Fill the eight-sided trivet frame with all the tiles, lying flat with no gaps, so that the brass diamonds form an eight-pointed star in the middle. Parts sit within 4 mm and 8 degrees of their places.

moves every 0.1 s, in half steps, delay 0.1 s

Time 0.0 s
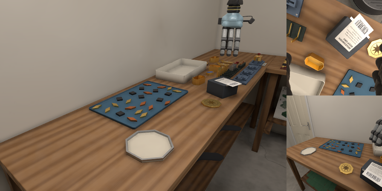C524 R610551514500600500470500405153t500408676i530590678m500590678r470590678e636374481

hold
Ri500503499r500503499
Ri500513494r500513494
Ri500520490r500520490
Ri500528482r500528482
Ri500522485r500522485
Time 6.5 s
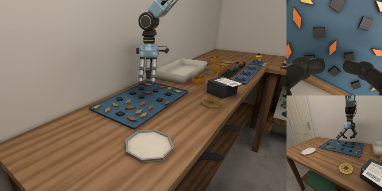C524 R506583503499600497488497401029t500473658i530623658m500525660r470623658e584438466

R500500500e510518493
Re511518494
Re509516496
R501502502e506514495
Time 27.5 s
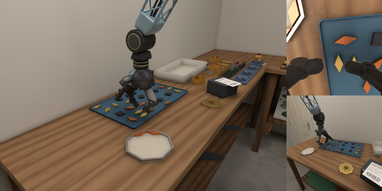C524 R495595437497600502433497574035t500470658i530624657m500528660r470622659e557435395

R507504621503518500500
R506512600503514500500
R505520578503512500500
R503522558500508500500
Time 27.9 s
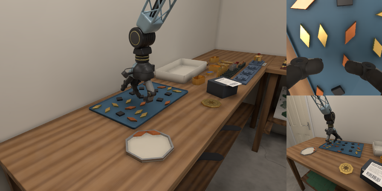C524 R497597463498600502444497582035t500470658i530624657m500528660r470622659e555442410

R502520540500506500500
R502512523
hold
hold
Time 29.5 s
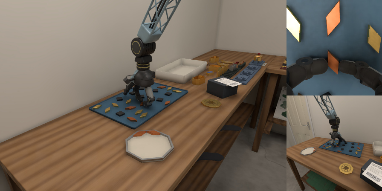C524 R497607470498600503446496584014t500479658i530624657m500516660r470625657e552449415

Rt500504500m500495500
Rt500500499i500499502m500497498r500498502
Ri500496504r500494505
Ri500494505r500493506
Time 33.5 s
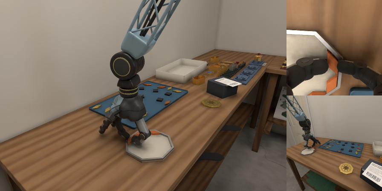C524 R485606396498600501421498562013t500478658i530614665m500515660r470613666e552444372

hold
Rt500501500m500499500
Rt500499500m500499500
R500498500498500501500m500501500
R500496500
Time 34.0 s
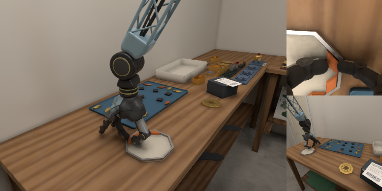C524 R485606396498600501421498562014t500478658i530614665m500515660r470613666e552444372

R501486502t500498500i500502499m500504500r500502499
R501476504t500495500i500506495m500508500r500507495
R503464525500492500500t500492500i500507494m500511500r500509494
R506458552500484500500i500505495m500510500r500508494
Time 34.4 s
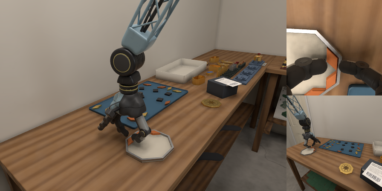C524 R485602397497600501420497560025t500474658i530617664m500521660r470618662e554441374

R510460577500478500500t500496500i500505496r500505496
R512468591500474500500r500502498
R516482610500466500500i500505496r500504497e509486580
R518494629501460502500i500505496e508494596
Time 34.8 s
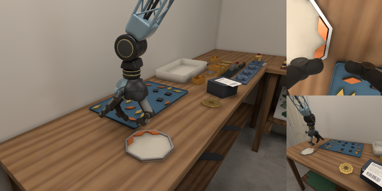C524 R487595415497600501410497544035t500470658i530621660m500528660r470622660e557435387

R520500639501458502500r500503497e509500610
R517500641501458502500i500503497
R519500640500458500500
R519500640500458500500i500503497
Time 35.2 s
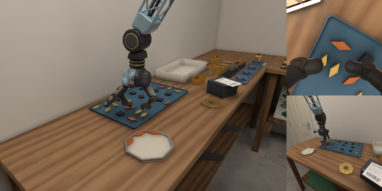C524 R491595443496600500401496516035t500470658i530622659m500528660r470625657e559436410

R520500642501458502500
R520500642501458502500i500504496
R519500640500458503500
R516500640500458503500
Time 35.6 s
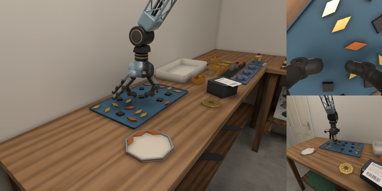C524 R495595472495600499401495486035t500470658i530622659m500528660r470625657e565440433

R519500640500458503500i500504496
R519498640500458503500
R519500640500458503500
R519500640501458502500e534552587
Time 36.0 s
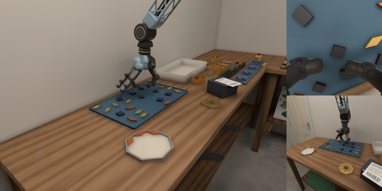C524 R499595500494600497410493457035t500470658i530622659m500528660r470625657e573448454

R518502636501458502500e531558579
R517504627500462503500
R515514608500468503500
R511522586500476500500
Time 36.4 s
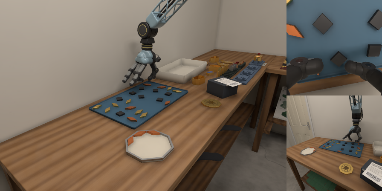C524 R503596526494600495425492434035t500470658i530622659m500528660r470625657e579460469

R505522558500482500500
R504518542501488502500
R504510522501492502500
hold
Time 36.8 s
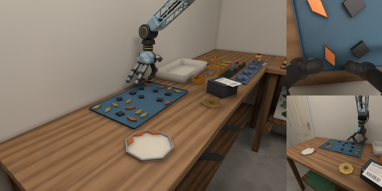C524 R504600535495600494432492428035t500470658i530622659m500528660r470625657e580468474

hold
R500498500
hold
R500506500t500504500i500503497m500497500
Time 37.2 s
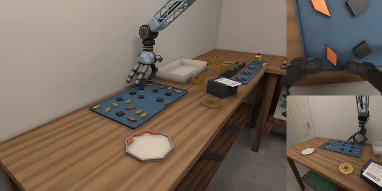C524 R504600535495600494432492427035t500470658i530622659m500528660r470625657e581469475

R501514502500498500500t500505500m500495500
R501522502500496500500t500505500
R501526502500496500500m500495500
R502524499t500503500m500495500
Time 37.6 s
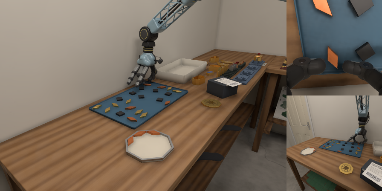C524 R504604536495600494434492426026t500474658i530621660m500523660r470625657e580472475

R502520499500498500500m500495500
R500510500t500503500m500495500
R500504500t500504500m500495500
Rt500504500m500495500
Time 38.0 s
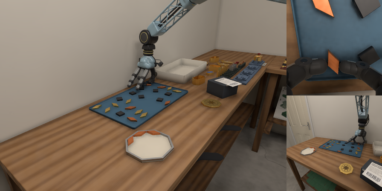C524 R504606535495600494434492425018t500476658i530621660m500518660r470625657e580474476

Rt500504499m500495500
Rt500504499m500495500
Rt500500499i500503497m500498499r500499501
Rt500501499i500501499m500497498r500495504
Ri500499501r500493506
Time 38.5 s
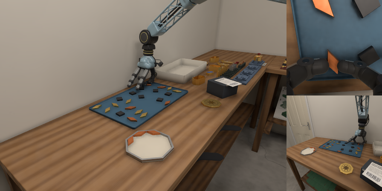C524 R504606535495600494434492425013t500479659i530621661m500515661r470624657e580474476

Rt500503499i500499501m500496498r500493506
R500498500r500494505
R500488500
R499476496
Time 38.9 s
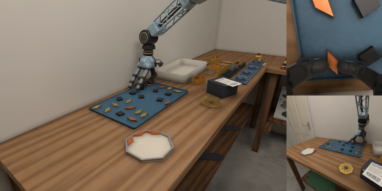C524 R504606535495600494434492425013t500479659i530619662m500515661r470617664e580474476

R498460474500504500500i500499501r500498502
R495454446500508500500
R490456423500510500500
R490464408500512500500r500503498
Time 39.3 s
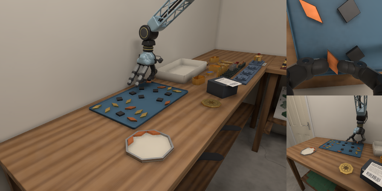C524 R503599529494600494432492427013t500479659i530619662m500515661r470615665e580466473

R488480389500516500500
R486490373500518500500
R484498360499518498500
R483498359499518498500
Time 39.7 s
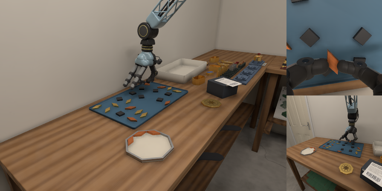C524 R501595506493600495424492435013t500479659i530618663m500515661r470616665e578451462

R486500359499520498500e466454416
R486498359499520498500
R484498357499518498500
R484500357500518500500
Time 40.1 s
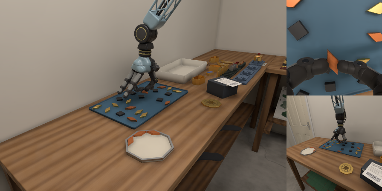C524 R497595474494600496415492448013t500479659i530618663m500515661r470616665e570440441

R486500359500518500500
R486500359499520498500
R483498359499520498500
R484500357500518500500
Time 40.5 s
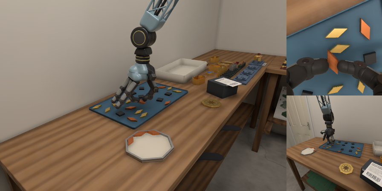C524 R494595445493600497408493460013t500479659i530618663m500515661r470616665e564434423

R484498357500518500500
R486498359500518500500
R484500360500520500500e481494387
R484500360500518500500
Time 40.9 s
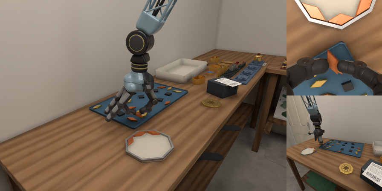C524 R490595417493600498404493473013t500479659i530618663m500515661r470616665e560432402

R486502366500518500500
R485506379500516500500
R488520399500514500500
R489530418500510500500
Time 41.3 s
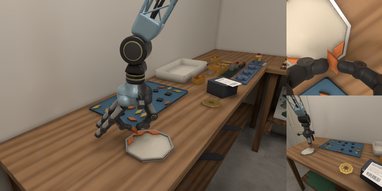C524 R487597392493600499401493484013t500479659i530618663m500515661r470616665e558433382

R494532442500508500500
R496522458
R499512478
hold
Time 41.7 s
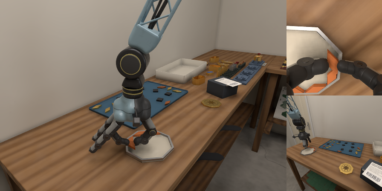C524 R487602382493600500401493488013t500479659i530618663m500515661r470616665e556437375

R498500501498502501500
hold
R500498500
R502500499502500499500
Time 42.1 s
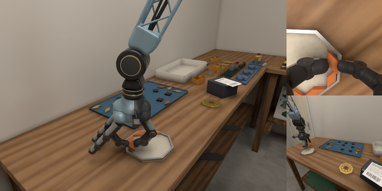C524 R486602383493600499401492489013t500479659i530618663m500515661r470616665e556437376

R503504500502500496500
R500508500
R500508503
R500508503
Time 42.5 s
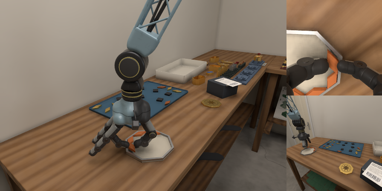C524 R487603383494600500401494489013t500479659i530618663m500515661r470616665e555438374

R501510502
R500512500
R501512502
R500508500
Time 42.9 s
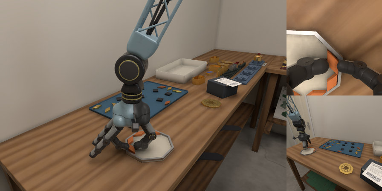C524 R487606383494600500401494489013t500479659i530618663m500515661r470616665e554440375

hold
R499500498
hold
hold
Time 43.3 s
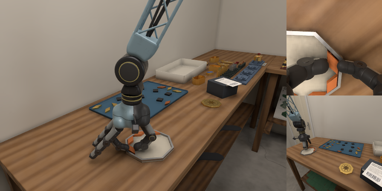C524 R486606383494600500401494489013t500479659i530618663m500515661r470616665e554440375

hold
Rt500502499
Rt500501500m500499500r500501499
R498498501t500499500m500501500r500501500
R498496501499500498500
R500486500t500498500m500502500r500501499
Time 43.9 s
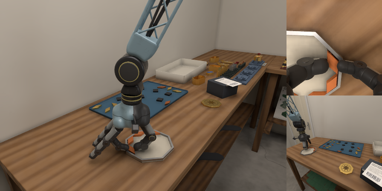C524 R486606383495600500401495489014t500478659i530618663m500515661r470615665e554440375

R501476504498498501500t500497500i500502498m500505500r500504497
R499464523498488501500t500495499i500504496m500508499r500506495
R498458548500476500500t500492500i500505495m500510500r500506495
R495460568500466500500t500493500i500505496m500509500r500504496
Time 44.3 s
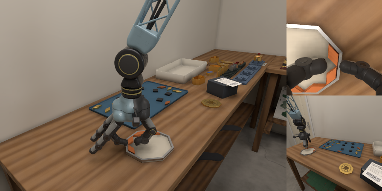C524 R486599387494600499402494481025t500474658i530618663m500522660r470619662e556436380

R497470577500460500500t500496500i500509493r500505496
R495482588500454500500i500508493
R495492601500450500500i500504496
R495500608500446500500r500504496e506512602
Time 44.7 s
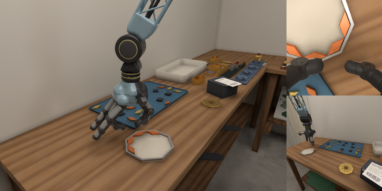C524 R485595402494600498411494456035t500470658i530625657m500528660r470622660e558434392

R495502608498444501500e507516604
R494500606498444501500
R493498609498444501500r500505496
R493500609500444500500r500503497
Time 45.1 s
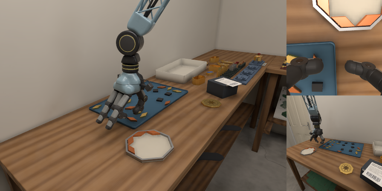C524 R484595426496600495438493421035t500470658i530625657m500528660r470622660e560437418

R495502608500446500500r500504497
R495502601498448501500r500501499
R496506595497450500500
R494514584500458500500
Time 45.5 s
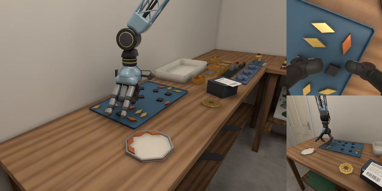C524 R483595447498600493472492404035t500470658i530625657m500528660r470624658e564444436

R495522568500466500500
R497522550500474500500r500503498
R498516538500480500500
R500510520r500502498
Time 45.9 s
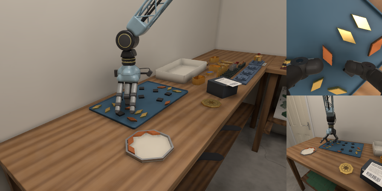C524 R483600458500600492492492401035t500470658i530625657m500528660r470624658e565451445

hold
hold
hold
R500500500
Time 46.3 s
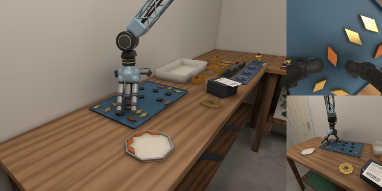C524 R483600459500600492493492401035t500470658i530625657m500528660r470625657e565452446

R500506500t500504500m500496500
R498516501500502500500t500505500m500495500
R498524501500504500500m500495500
R497526500t500504500m500495500
R499522498m500495500
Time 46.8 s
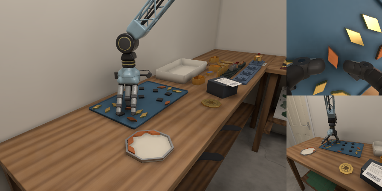C524 R482603459500600492491492401026t500474658i530625657m500523660r470625657e563455446

R500518500t500503500m500495500
R501510502t500503500m500495500
R501504502500502500500t500504499m500495499
R500500500t500504499m500495499
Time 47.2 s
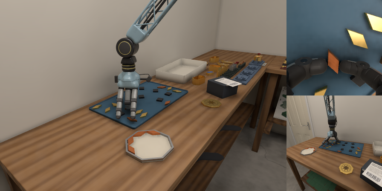C524 R482606459500600492491492401018t500477659i530625657m500518660r470625657e563456446

Rt500504499m500495500
Rt500504500m500495500
Rt500501499i500499501m500498499r500498502
Ri500495505r500494505
Ri500494505m500498497
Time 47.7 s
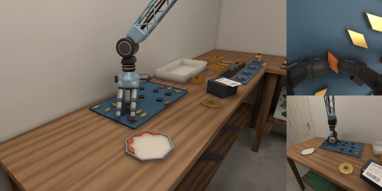C524 R482606459500600492490492401013t500479659i530624657m500515661r470624657e563456446

Ri500493506r500495504
R500498500i500496503r500494504
R500488500i500495503m500498499r500494504
R500476497
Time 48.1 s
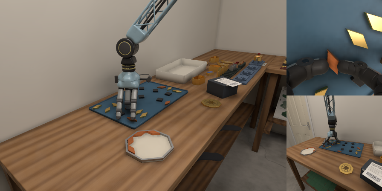C524 R482606459500600492490492401013t500479658i530617663m500515660r470617663e563456446

R505462476500504500500i500497502m500497499r500498502
R508456454500508500500
R510456433500512500500
R515462422500516500500
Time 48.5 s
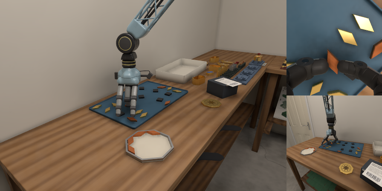C524 R483599453499600493487492401013t500478658i530614665m500515660r470614666e564447441

R517478405500520500500e497450435
R520490389500522500500e491456424
R520498376500524500500e487462418
R522498375500524500500e488466417
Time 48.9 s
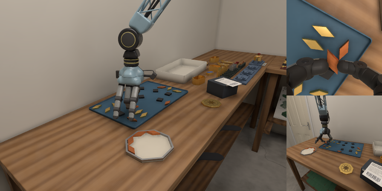C524 R486595433497600493473493404013t500478658i530614665m500515660r470614666e563438427

R524498373499524498500e490468413
R522500372499524498500e491474410
R522500372500524500500e491476407
R522500375500524500500
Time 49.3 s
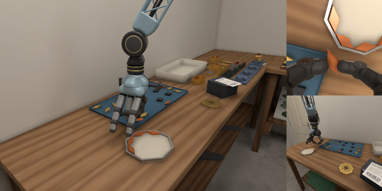C524 R491595408497600493456492410013t500478658i530614665m500515660r470614666e561432409

R522502382500522500500
R519508394499520498500
R515518412499516498500
R512528429500514500500
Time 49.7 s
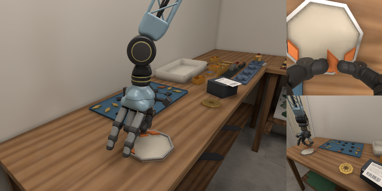C524 R495596385496600494443493418013t500478658i530614665m500515660r470614666e560431393

R511530447500510500500
R507522462500506500500
R503510483
R500504493
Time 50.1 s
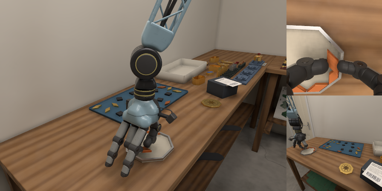C524 R497602375496600494438493422013t500478658i530614665m500515660r470614666e558433386

R500500500
hold
R501498502500502500500
hold
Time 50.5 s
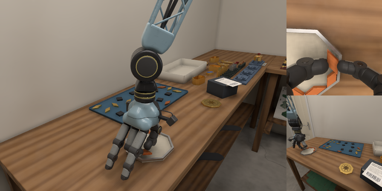C524 R497602374496600494438493422013t500478658i530614665m500515660r470614666e558433386

R500500500
R500502500501498502500
R500506500504496502500
R500508500506496501500
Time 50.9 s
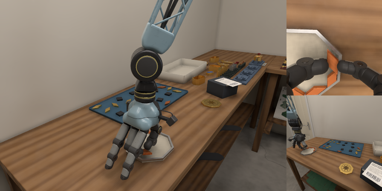C524 R497602374495600495438493422013t500478658i530614665m500515660r470614666e558433384

R500508500
R500508500
R500508500
R500510500
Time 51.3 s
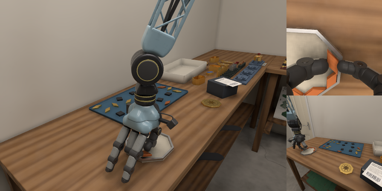C524 R497604374495600497439495421013t500478658i530614665m500515660r470614666e557435382

R500510500
R500508500
hold
R500502497
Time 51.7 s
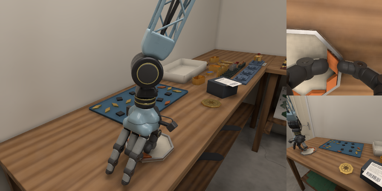C524 R496606374495600497439495421013t500478658i530614665m500515660r470614666e556436382

hold
hold
hold
Rm500499500
R500500500499500498500t500501500m500500501
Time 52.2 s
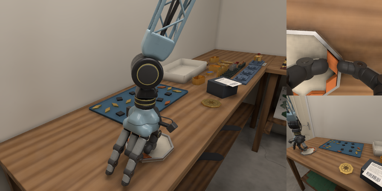C524 R496606374495600497439495421013t500478658i530614665m500515660r470614666e556436382

R500498500t500499500m500501500
R500496500
R500486500t500498500m500502500
R501476504500502500500t500498500m500502500
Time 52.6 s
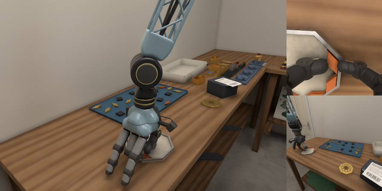C524 R496606374496600496439495421014t500478658i530614665m500515660r470614666e556436383

R505466526500510500500t500495500i500505497m500507500r500505496
R510460554500520500500t500492500i500508494m500510500r500508494
R514460577500528500500i500508494m500510500r500509493
R518466591500534500500t500496500i500505496m500507500r500506495
